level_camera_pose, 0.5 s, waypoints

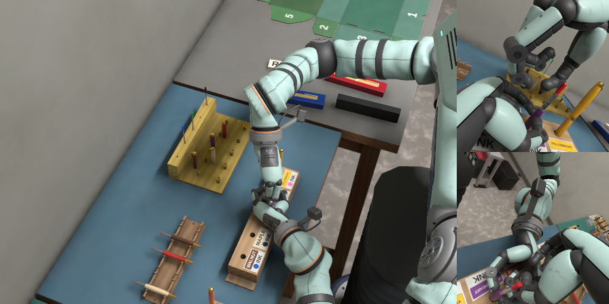R 86 1043 721, 0 100 0, 5 0 -100, 7, tips 16 25 91, 15 52 92, 5 36 62. L 90 1084 758, 19 23 96, 98 -1 -20, 0, tips 15 -29 90, 16 -47 92, 5 -37 54. Base. Camera 1999, 0 78 62, 100 0 0
R521761430500600500505500400007t500500500i500500500m500500500 L523771440519523596598499480000t500500500i500500500m500500500 B500500500

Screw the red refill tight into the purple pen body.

R523761433500600500505500400004t499502500 Lt501496499i501504498
